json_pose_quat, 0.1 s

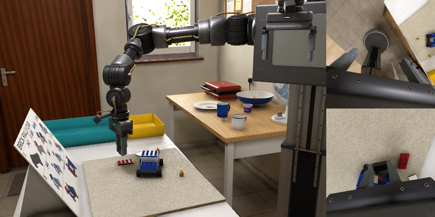R 435 -563 106, 1 0 -100, -39 -92 0, 30. L 316 -15 465, 0 0 -100, 0 -100 0, 110. Base. Camera 1257 219 560, -79 -56 -25, -57 82 -3
{"right": {"position": [0.435, -0.563, 0.106], "rotation": [0.001, 0.980, -0.197, 0.005], "gripper": 0.030}, "left": {"position": [0.316, -0.015, 0.465], "rotation": [0.000, -1.000, -0.001, 0.000], "gripper": 0.110}, "base": [0.000, 0.000, 0.000]}

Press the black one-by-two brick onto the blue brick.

{"right": {"position": [0.429, -0.524, 0.131], "rotation": [-0.002, 1.000, -0.028, -0.001], "gripper": 0.000}}
